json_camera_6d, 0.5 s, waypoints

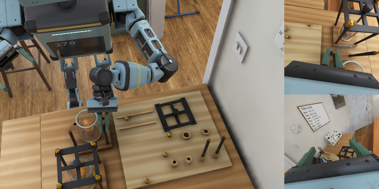R -390 -65 903, 77 54 -32, -63 73 -28, 110. L -148 133 1118, 3 97 26, -100 3 -2, 11. Base. Camera 1134, -1 -59 -81
{"right": {"position": [-0.390, -0.065, 0.903], "rotation": [-0.084, -0.419, -0.904, -0.628, 0.727, -0.279], "gripper": 0.110}, "left": {"position": [-0.148, 0.133, 1.118], "rotation": [0.025, 0.255, -0.967, -0.999, 0.031, -0.018], "gripper": 0.011}, "base": [0.000, 0.000, 0.000]}

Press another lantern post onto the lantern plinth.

{"right": {"position": [-0.390, -0.065, 0.903], "rotation": [-0.084, -0.419, -0.904, -0.628, 0.727, -0.279], "gripper": 0.110}, "left": {"position": [-0.147, 0.147, 1.139], "rotation": [0.026, 0.286, -0.958, -0.999, 0.033, -0.017], "gripper": 0.000}, "base": [0.000, 0.000, 0.000]}
